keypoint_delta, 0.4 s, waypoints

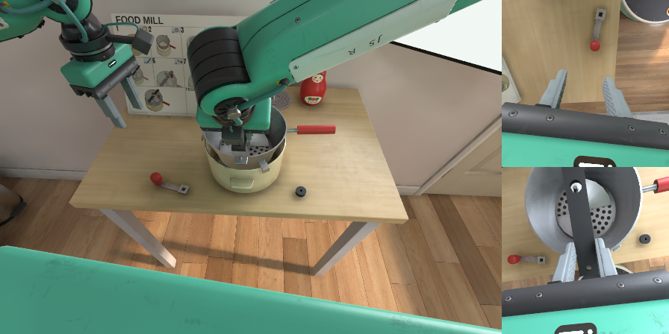R -22 324 330, 4 89 46, 100 0 -7, 27. L -251 304 370, 1 100 0, -29 0 -96, 51. Base. Camera 1335, 0 80 60, 100 0 0

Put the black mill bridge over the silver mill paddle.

R500524499527500499473501503 L500500500 B500500500
